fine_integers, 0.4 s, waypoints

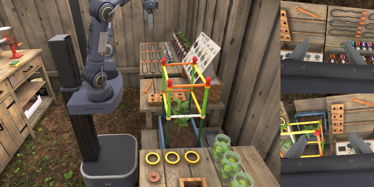R 383 -26 1338, 0 0 -100, 0 100 0, 96. L 366 461 1294, 0 0 -100, 0 100 0, 80. Base. Camera 342 -1110 1561, -3 85 -53, 100 0 -6
38257,-2591,133762,29,-31369,53,9580,36551,46114,129375,7,-31373,36,7996,0,0,0

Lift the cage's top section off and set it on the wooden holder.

41042,-12305,130185,28,-31359,65,4540,39738,29876,127181,7,-31363,48,4496,9,18,-1
